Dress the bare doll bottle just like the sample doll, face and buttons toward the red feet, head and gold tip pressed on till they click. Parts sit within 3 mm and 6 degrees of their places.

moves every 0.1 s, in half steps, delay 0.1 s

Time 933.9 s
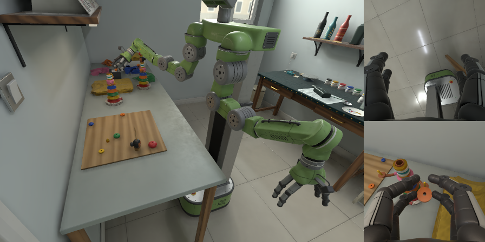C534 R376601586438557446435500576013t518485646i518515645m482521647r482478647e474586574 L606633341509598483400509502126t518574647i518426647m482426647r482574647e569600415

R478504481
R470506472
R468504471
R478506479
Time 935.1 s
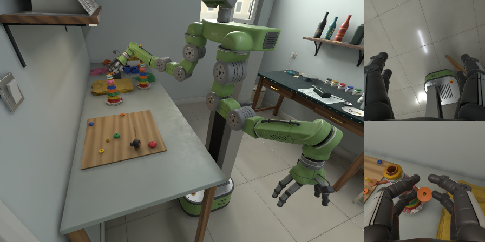C534 R368607579438557446435500576013t518485646i518515645m482521647r482478647e470588571 L606633341509598483400509502126t518574647i518426647m482426647r482574647e569600415

R502516501t500490501i500510501m500504499r500496499
Rt500486501i500514502m500508500r500493500
Ri500512501m500508500r500492500
Rr500495500
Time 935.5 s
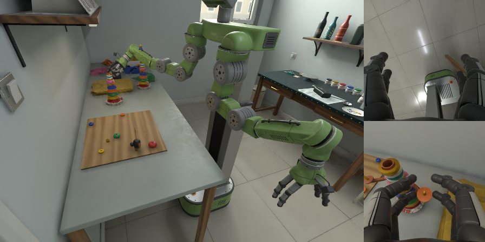C534 R368612579438557446435500576030t518477647i518522646m482524646r482476646e470590571 L606633341509598483400509502126t518574647i518426647m482426647r482574647e569600415

Rm500502500
Rt500499500
R509484505
R517470511
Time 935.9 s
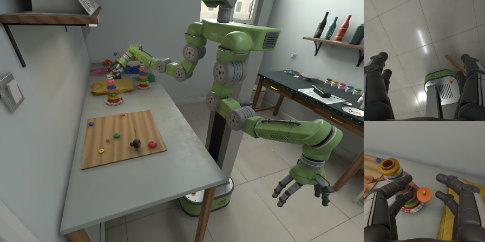C534 R368611579438557446435500576043t518471647i518529647m482529646r482471646e470590571 L606633341509598483400509502126t518574647i518426647m482426647r482574647e569600415

R528454511500504500500
R540444501500508500500t500502500i500498500m500498500r500502500
R549442472500518500500t500504499i500495499m500495499r500504499
R554446438500526500500t500502500i500498500m500498500r500501500
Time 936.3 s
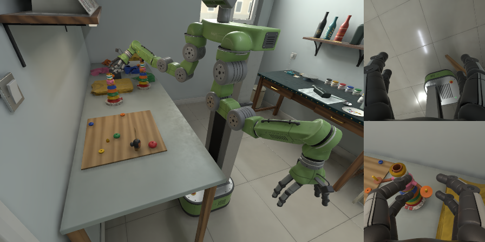C534 R373603581436557449437500578043t518471647i518529647m482529646r482471646e474588571 L606633341509598483400509502126t518574647i518426647m482426647r482574647e569600415

R553456415500532500500t500503499i500496499m500496499r500503499
R547466402500536500500t500499501i500501501m500501501r500499501
R534488396498536499500t500499500i500501500
R523508392498536499500r500499501
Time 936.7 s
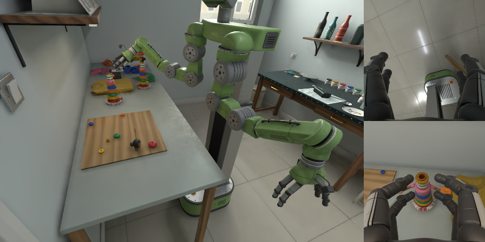C534 R383594566426557465457499590036t518474646i518526646m482526646r482474646e489595555 L606633341509598483400509501126t518574647i518426647m482426647r482574647e569600415

R514524391498538499500
R509530391500538500500
R509534391500536500500
R511538392500536500500
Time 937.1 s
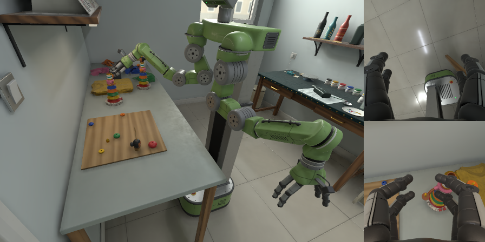C534 R386597543419557487484500599039t518472646i518527646m482527647r482472647e501602541 L606633341509598483400509501126t518574647i518426647m482426647r482574647e569600415

R514546399500534500500
R517556407500532500500
R520570418500526500500
R524582431500520500500
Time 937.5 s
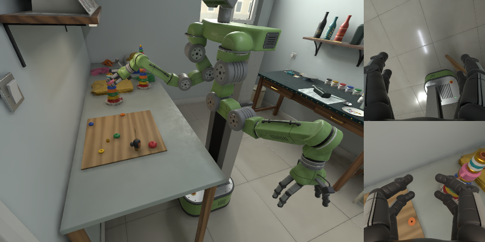C534 R389606524418558505506500600039t518472646i518528646m482527647r482472647e507606534 L606633341509598483400509502126t518574647i518426647m482426647r482574647e569600415

R530592450500512500500
R534598466500506500500
R536600483
R532592495500496500500
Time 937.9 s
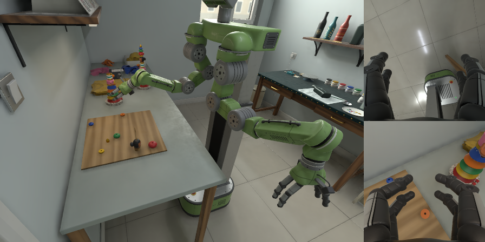C534 R395626509420557517520499598039t518472646i518528646m482527647r482472647e511612533 L606633340509598483400509502126t518574647i518426647m482426647r482574647e569600415

R527572501498494499500
R519548503
R508522502499498502500
R503508504500498500500
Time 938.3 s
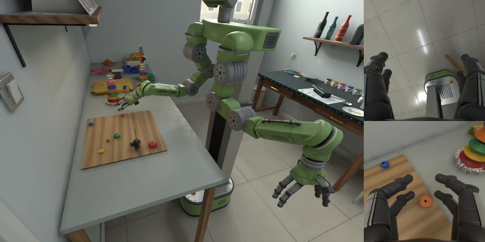C534 R401642508419558514517500598039t518472646i518528646m482527647r482472647e518616536 L606633341509598483400509502126t518574647i518426647m482426647r482574647e569600415

hold
hold
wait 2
R498500504
hold
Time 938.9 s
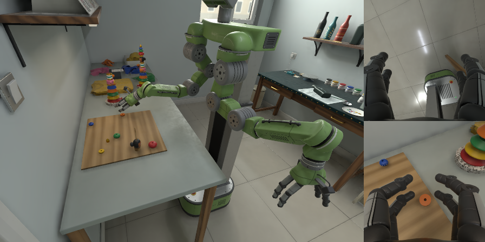C534 R401643509419558514517500599039t518472646i518528646m482527647r482472647e519616536 L606633341509598483400509502126t518574647i518426647m482426647r482574647e569600415

hold
hold
R500512504
R500524504
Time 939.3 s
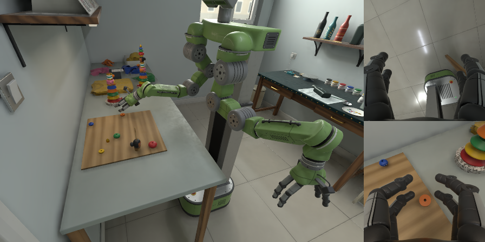C534 R401643509419558514517500599039t518472646i518527646m482527647r482472647e519616536 L606633341509598483400509502126t518574647i518426647m482426647r482574647e569600415

R501536503
R502544501
R500540500
R499528502t500502500i500498500m500496500r500503500
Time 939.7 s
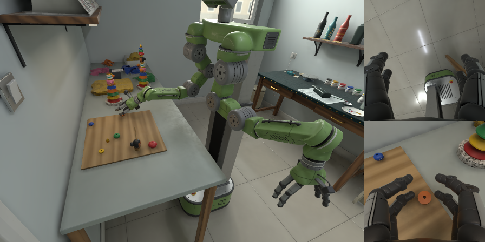C534 R401651509419558514517500599039t518472646i518527646m482527647r482472647e519618537 L606633341509598483400509502126t518574647i518426647m482426647r482574647e569600415

R501520503499500502500t500508500i500492500m500491500r500509500
R501516503t500504500i500498500m500498499r500502500
R501510503t500503499i500494499m500494498r500506499
R501504503t500502499i500495499m500495498r500505498
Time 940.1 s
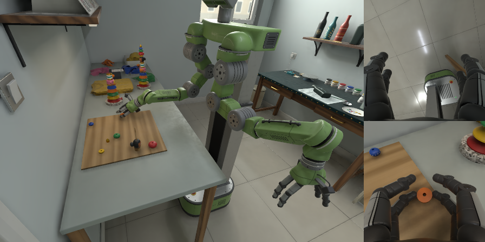C534 R401655509419557514517500599030t518478646i518523646m482523647r482477647e519620537 L606633341509598483400509502126t518574647i518426647m482426647r482574647e569600415

Rt500503500i500494499m500493499r500506499
Rt500503500r500506499
R501502503
Rm500495499
R501498503
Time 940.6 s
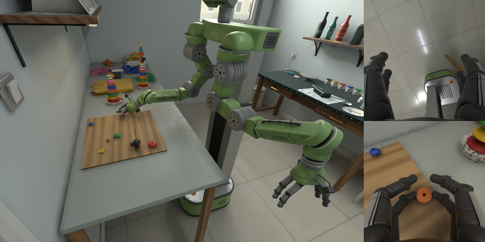C534 R401655509419557514517500599021t518481646i518518645m482521646r482478647e520620537 L606633341508598483400509502126t518574647i518426647m482426647r482574647e569600415

R501492503
R499484502
R499476502
R499472502
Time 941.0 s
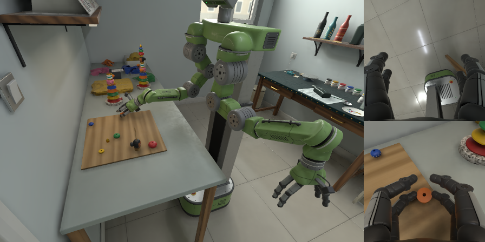C534 R401653509419557514517500599021t518481646i518518645m482521646r482478647e520619537 L606633341509598483400509502126t518574647i518426647m482426647r482574647e569600415

R501472503
R499482502
R499492502
hold
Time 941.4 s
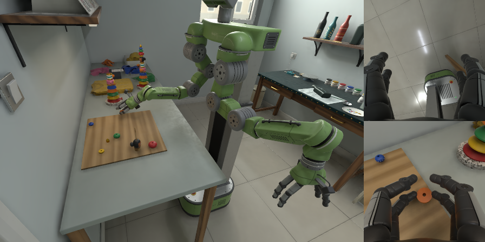C534 R401648509419557514517500599021t518481646i518517645m482521646r482478647e519618537 L606633341509598483400509502126t518574647i518426647m482426647r482574647e569600415

hold
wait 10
R494486506500502500500
R486470513500506500500
R474448522500510500500
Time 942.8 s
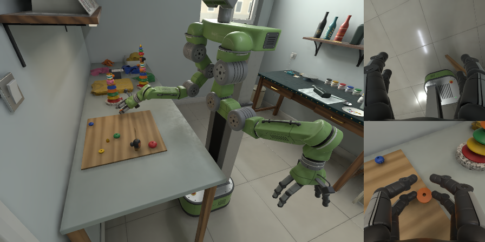C534 R400646510419557515518500598021t518481646i518517645m482521646r482478647e519618536 L606633341509598483400509502126t518574647i518426647m482426647r482574647e569600415

R466430529500514500500
R461416533500516500500
R462412541500516500500
R469410549500516500500
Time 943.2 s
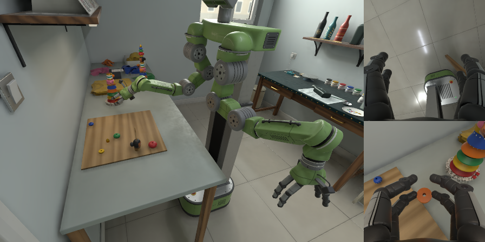C534 R394634515421557521526500597021t518481646i518517645m482521646r482478647e512615533 L606633341509598483400509502126t518574647i518426647m482426647r482574647e569600415

R477412558502514501500e464480494
R490418568501508503500e480486503
R503424574501504503500e486496508 Le500498500
R511432576500502500500
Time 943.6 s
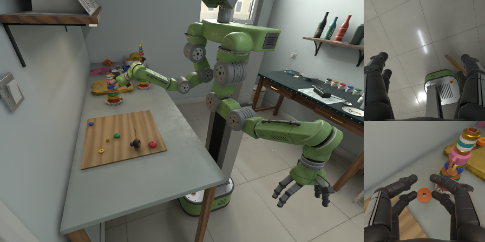C534 R389613529422556529535500594021t518481646i518517645m482521646r482478647e504610532 L606633340509598483400509502126t518574647i518426647m482426647r482574647e569600415

R514442574499500497500
R514458558499498497500
R510474540499498497500
R505486521
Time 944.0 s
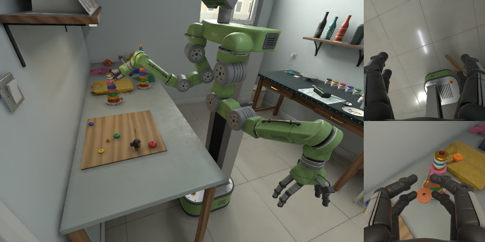C534 R391603542423557528534500594021t518481646i518517645m482521646r482478647e504608535 L606633341509598483400509502126t518574647i518426647m482426647r482574647e569600415

R502494508
hold
hold
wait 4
R487502507
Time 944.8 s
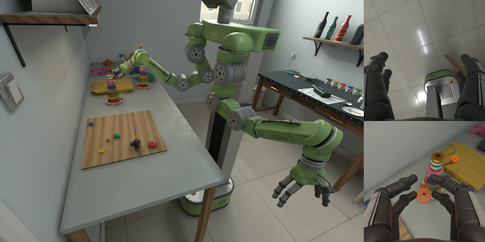C534 R392601543423557528534500594021t518481646i518517645m482521646r482478647e504607535 L606633341509598483400509502126t518574647i518426647m482426647r482574647e569600415

R471504511
R459506516
R459508516
R470510513
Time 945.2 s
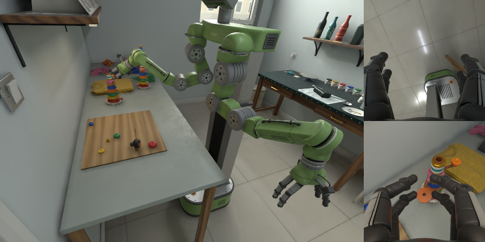C534 R386602545423558528534500594021t518481646i518517645m482521646r482478647e499607535 L606633341508598483400509502126t518574647i518426647m482426647r482574647e569600415

R485510507
R495512504
R501512503
R501514503
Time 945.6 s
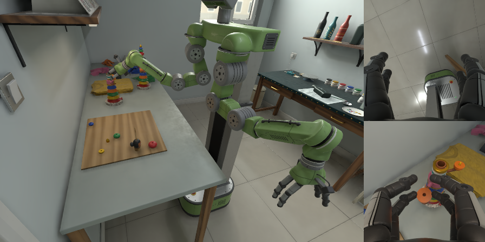C534 R382604547423558528534500594021t518481646i518517645m482521646r482478647e496607535 L606633341509598483400509502126t518574647i518426647m482426647r482574647e569600415

R501516503
R501518503
R503518504
R503518504t500497500i500503500m500498499r500502499
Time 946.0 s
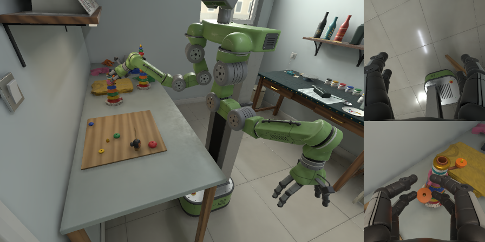C534 R382608547423558528534500594021t518481646i518517645m482521646r482478647e498608535 L606633341509598483400509502126t518574647i518426647m482426647r482574647e569600415

R504516502t500493501i500508501m500504500r500497500
R504510502t500491501i500511501m500508500r500493500
Rt500492501i500510501m500508500r500493500
R501500503
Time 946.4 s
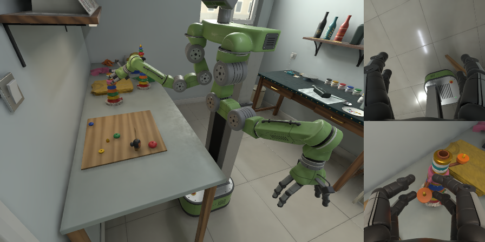C534 R382611547423557528534500594033t518475646i518523646m482524646r482476647e499610536 L606633341509598483400509502126t518574647i518426647m482426647r482574647e569600415

Rt500498500
R502498501e508488502
R513488498e513488500
R527476492500498500500e514500499 Le499496502
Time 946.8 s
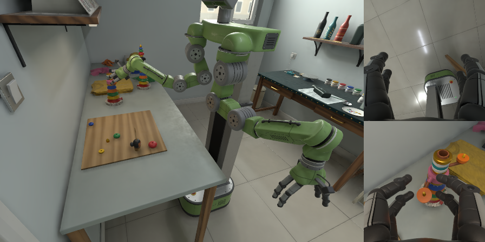C534 R382611547423558528534500594043t518470647i518529647m482530646r482471647e499609536 L606633341509598483400509502126t518574647i518426647m482426647r482574647e569599415

R539468483
R547460469500498500500t500497500i500503500m500503500r500497500
R552460446501494498500i500504500
R555466425499490497500t500497500i500503500r500497500
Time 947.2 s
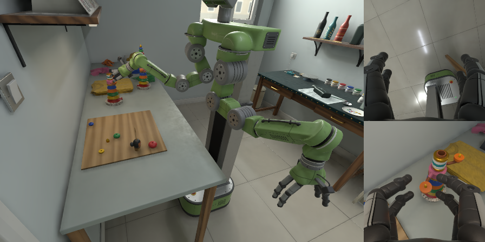C534 R390605543423557527533500595044t518470647i518530647m482530646r482470647e504608535 L606633341509598483400509502126t518574647i518426647m482426647r482574647e569599416

R552470412500488496500
R551474407500484496500
R549480402501480494500
R548486401499478493500
